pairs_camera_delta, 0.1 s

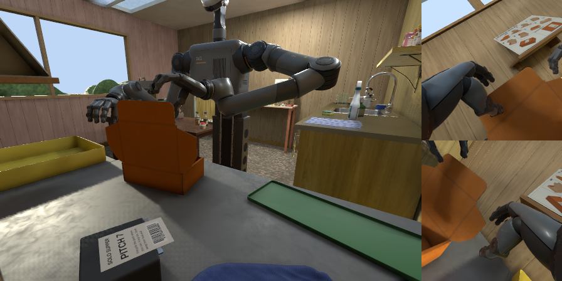R -382 -60 703, 2 95 -33, 4 -33 -94, 71, tips 17 3 123, 28 91 124, 6 91 125, -17 91 121. L -147 -119 571, -66 69 -29, 47 69 56, 60, tips 17 -8 124, 27 -85 125, 6 -85 125, -16 -85 121. Base. Camera 339, 1 -96 -27

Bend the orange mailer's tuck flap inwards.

R: position x=+0 y=+0 z=+0 grip=+1 thumb thumb_x=+0 thumb_y=+0 thumb_z=+0 index index_x=+0 index_y=+0 index_z=+0 middle middle_x=+0 middle_y=+0 middle_z=+0 ring ring_x=+0 ring_y=+0 ring_z=+0 | L: position x=-7 y=+17 z=-10 rotation rx=-0.3 ry=-0.3 rz=+1.2 grip=-1 thumb thumb_x=+0 thumb_y=+0 thumb_z=+0 index index_x=+0 index_y=+0 index_z=+0 middle middle_x=+0 middle_y=+0 middle_z=+0 ring ring_x=+0 ring_y=+0 ring_z=+0 | base forward=+0 left=+0 turn_left=+0.0
